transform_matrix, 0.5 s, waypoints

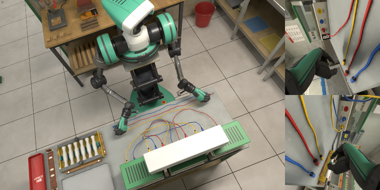R 437 -355 50, -3 -85 -53, 100 -3 0, 8, tips 15 31 124, 15 63 125, 7 44 74, -10 40 66, -21 39 60. L 435 357 52, 5 85 -53, -100 4 -2, 8, tips 15 -31 124, 16 -63 126, 6 -44 75, -10 -41 66, -21 -39 59. Base. Camera 927 -149 1370, -46 4 -88, 33 94 -12
right matrix: 0.016 1.000 -0.027 0.437 0.533 -0.031 -0.845 -0.355 -0.846 -0.001 -0.533 0.050; gripper: 0.008; thumb: 0.015 0.031 0.124; index: 0.015 0.063 0.125; middle: 0.007 0.044 0.074; ring: -0.010 0.040 0.066; little: -0.021 0.039 0.060
left matrix: 0.000 -0.999 0.045 0.435 -0.532 0.038 0.846 0.357 -0.847 -0.024 -0.531 0.052; gripper: 0.008; thumb: 0.015 -0.031 0.124; index: 0.016 -0.063 0.126; middle: 0.006 -0.044 0.075; ring: -0.010 -0.041 0.066; little: -0.021 -0.039 0.059
base: 0.000 0.000 0.000

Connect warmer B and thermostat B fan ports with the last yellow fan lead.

right matrix: 0.015 1.000 -0.026 0.443 0.534 -0.029 -0.845 -0.353 -0.846 -0.001 -0.534 0.008; index: 0.016 0.063 0.125; middle: 0.007 0.044 0.075
left matrix: 0.039 -0.999 -0.017 0.436 -0.531 -0.035 0.847 0.353 -0.847 -0.024 -0.532 0.009; gripper: 0.007; thumb: 0.015 -0.031 0.125; middle: 0.006 -0.044 0.074; ring: -0.010 -0.041 0.065; little: -0.021 -0.040 0.059
